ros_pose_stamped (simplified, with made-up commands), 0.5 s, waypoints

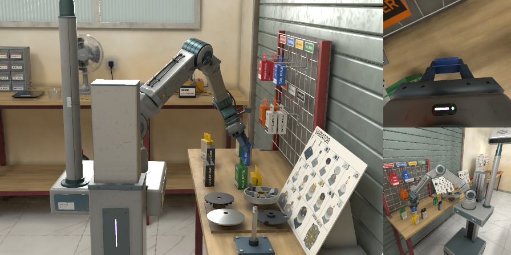R 470 -456 74, -14 -49 -86, -96 28 0, 53. Base. Camera -1588 -234 674, 97 1 -24, 1 -100 1
pose: {position: {x: 0.4699, y: -0.4563, z: 0.0744}, orientation: {x: 0.581, y: -0.770, z: 0.157, w: 0.211}}
gripper: {position: 0.0532}
base: {forward: 0.0000, left: 0.0000, turn_left: 0.000}

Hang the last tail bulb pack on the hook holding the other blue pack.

pose: {position: {x: 0.4699, y: -0.4556, z: 0.1371}, orientation: {x: 0.585, y: -0.767, z: 0.158, w: 0.211}}
gripper: {position: 0.0503}
